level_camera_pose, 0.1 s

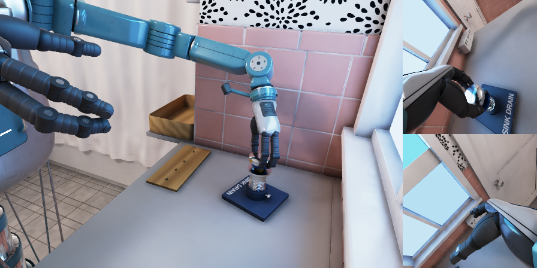R -109 73 281, 84 33 44, 32 34 -88, 96, tips 15 -12 123, 21 106 124, 4 106 125. L 157 340 591, 0 100 0, -20 -1 98, 51, tips 16 -13 124, 24 -78 125, 6 -79 125. Base. Camera 469, 1 43 90, 100 -3 0
R473518320584533544532534412096t500500500i500500500m500500500 L539585398500600500480499598051t500500500i500500500m500500500 B500500500

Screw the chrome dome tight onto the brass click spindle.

L540585398500600500480499598036t497486498i499505499m500506499
